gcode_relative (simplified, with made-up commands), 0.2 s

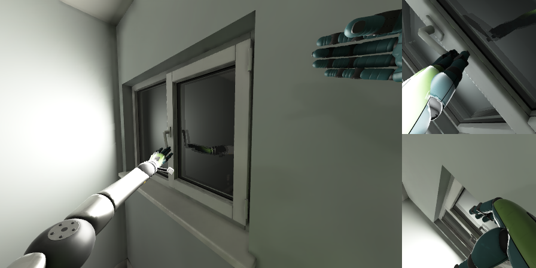R 308 -216 1630, 52 85 11, 79 -53 31, 96, tips 15 -12 123, 21 106 124, 4 106 125, -13 107 122, -28 104 102. L 934 124 1268, 77 -6 -64, -62 15 -77, 29, tips 56 -104 74, 34 -141 99, 30 -155 94, -17 -145 97, -39 -121 88. Camera 139 -12 1518, 99 -10 -8, -10 -99 0

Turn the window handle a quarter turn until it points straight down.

T2 G91 G1 X0.8 Y3.4 Z-2.1 A-0.2 B0.1 C0.4 S14.4
T2 M100 (index) -2.1 -0.5 -1.4
T2 M100 (middle) 0.0 1.2 0.7
